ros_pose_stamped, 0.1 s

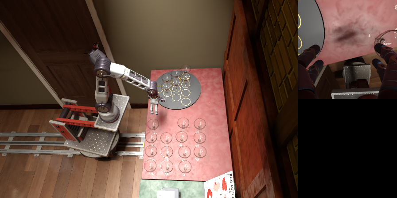R 711 99 170, 4 0 -100, -5 -100 0, 110, tips 18 -63 147, 18 63 147, -18 63 147, -18 -63 147. Base. Camera 1168 -876 1852, -27 50 -82, 95 28 -13
pose: {position: {x: 0.7109, y: 0.0995, z: 0.1704}, orientation: {x: -0.999, y: 0.025, z: -0.020, w: 0.002}}
gripper: {position: 0.1103}
thumb: {thumb_x: 0.0184, thumb_y: -0.0632, thumb_z: 0.1470}
index: {index_x: 0.0184, index_y: 0.0631, index_z: 0.1468}
middle: {middle_x: -0.0184, middle_y: 0.0635, middle_z: 0.1468}
ring: {ring_x: -0.0184, ring_y: -0.0632, ring_z: 0.1469}
base: {forward: 0.0000, left: 0.0000, turn_left: 0.000}

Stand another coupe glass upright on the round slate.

pose: {position: {x: 0.7103, y: 0.0664, z: 0.1624}, orientation: {x: -0.994, y: 0.109, z: -0.014, w: -0.002}}
gripper: {position: 0.1108}
thumb: {thumb_x: 0.0180, thumb_y: -0.0640, thumb_z: 0.1469}
index: {index_x: 0.0184, index_y: 0.0626, index_z: 0.1467}
middle: {middle_x: -0.0184, middle_y: 0.0642, middle_z: 0.1469}
ring: {ring_x: -0.0184, ring_y: -0.0632, ring_z: 0.1468}
